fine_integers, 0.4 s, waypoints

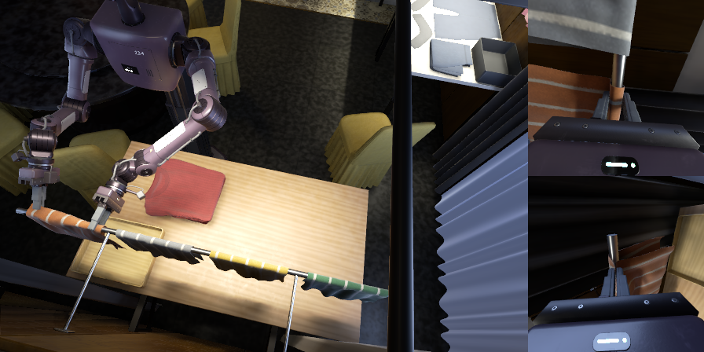R 720 -116 1315, 84 7 -53, -53 0 -85, 3. L 746 82 1301, 100 -7 -3, 3 0 100, 24. Base. Camera 929 626 2265, -45 -6 -89, -21 98 4
72005,-11560,131505,-16262,15582,-8227,262,74635,8198,130105,12621,11863,11404,2357,0,0,0

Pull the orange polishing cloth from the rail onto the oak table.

72003,-11568,131505,-16264,15581,-8229,418,74698,8218,130106,12647,11882,11387,1826,-6,11,-3
